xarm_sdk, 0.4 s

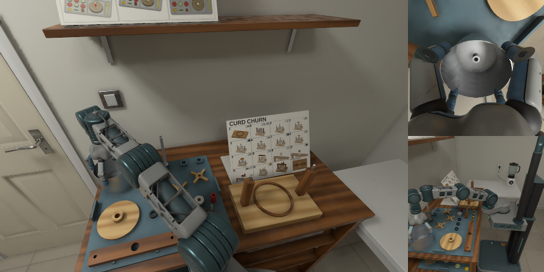R 643 413 113, 6 4 -100, 16 99 5, 140, tips 0 -79 158, 80 0 158, 0 80 158, -79 0 158. Base. Head -13 38. Camera 24 144 709, 77 -18 -62, -23 -97 0
arm.set_servo_cartesian([642.8, 412.7, 113.1, 177.1, 2.9, 170.5])
arm.set_gripper_position(743)
arm.move_thumb(0.0, -79.0, 157.9)
arm.move_index(80.0, 0.0, 157.9)
arm.move_middle(0.0, 80.2, 158.0)
arm.move_ring(-79.1, 0.0, 157.8)
base.move(0.0, 0.0, 0.0)
head.move(-13.1, 38.0)

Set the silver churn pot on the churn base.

arm.set_servo_cartesian([641.4, 411.3, 132.6, 177.0, 2.9, 170.5])
arm.set_gripper_position(653)
arm.move_thumb(0.0, -55.2, 158.8)
arm.move_index(44.0, 0.0, 159.9)
arm.move_middle(0.0, 45.2, 160.0)
arm.move_ring(-43.1, 0.0, 158.8)
head.move(-12.9, 38.0)
